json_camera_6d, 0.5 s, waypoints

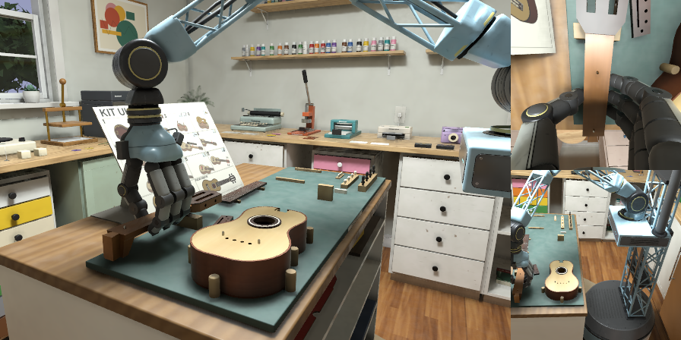R -193 88 684, 3 98 21, 88 7 -47, 33, tips 0 -29 175, 30 26 178, 0 27 178, -30 27 178. Base. Camera 307, 1 -98 -22
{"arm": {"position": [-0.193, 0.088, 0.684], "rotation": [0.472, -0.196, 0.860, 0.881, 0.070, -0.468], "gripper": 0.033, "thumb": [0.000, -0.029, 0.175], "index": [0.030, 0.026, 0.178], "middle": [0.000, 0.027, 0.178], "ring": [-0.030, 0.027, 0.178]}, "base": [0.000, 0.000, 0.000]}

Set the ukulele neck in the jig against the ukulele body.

{"arm": {"position": [-0.090, 0.034, 0.714], "rotation": [0.475, -0.195, 0.858, 0.879, 0.072, -0.471], "gripper": 0.018, "thumb": [0.000, -0.013, 0.169], "index": [0.030, 0.017, 0.175], "middle": [0.000, 0.018, 0.176], "ring": [-0.030, 0.018, 0.176]}, "base": [0.000, 0.000, 0.000]}
